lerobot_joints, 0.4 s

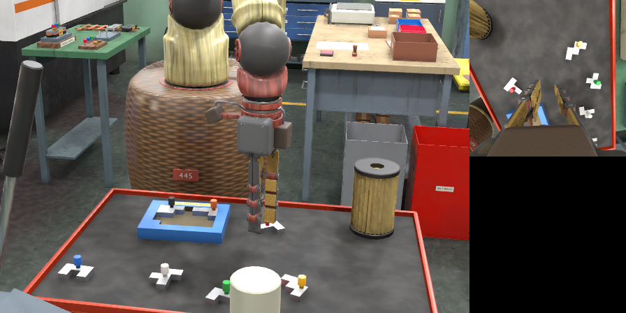R joints -19 29 24 84 0 42 -57, 624 202 80, 0 0 -100, 97 -24 0, 32. Torso joints 289. Camera 1613 264 559, -93 -10 -35, -11 99 1
{"j1.pos": -18.7, "j2.pos": 29.2, "j3.pos": 24.3, "j4.pos": 84.4, "j5.pos": 0.1, "j6.pos": 42.0, "j7.pos": -57.3, "grip.pos": 24, "t1.pos": 288.7}

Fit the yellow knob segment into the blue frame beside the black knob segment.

{"j1.pos": -21.0, "j2.pos": 42.8, "j3.pos": 18.2, "j4.pos": 67.6, "j5.pos": 0.1, "j6.pos": 50.7, "j7.pos": -46.6, "grip.pos": 24, "t1.pos": 288.7}
